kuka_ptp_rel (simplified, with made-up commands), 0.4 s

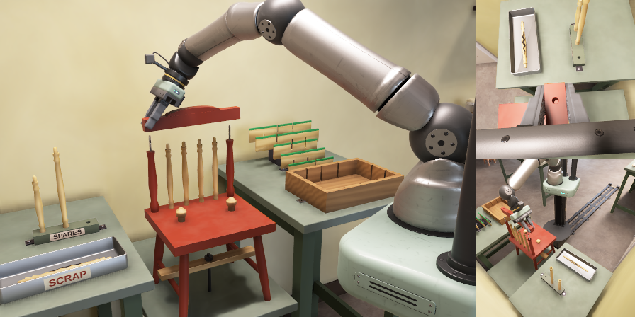R joints -14 54 -30 61 64 71 83, 750 126 313, 20 57 -80, 94 -33 0, 24. Torso joints 586. Base. Camera -215 820 585, 65 -70 -30, -74 -68 -1

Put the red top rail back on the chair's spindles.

PTP_REL {A1 1.96, A2 3.46, A3 0.58, A4 -5.32, A5 0.13, A6 0.89, A7 1.31}
GRIP(1.4)
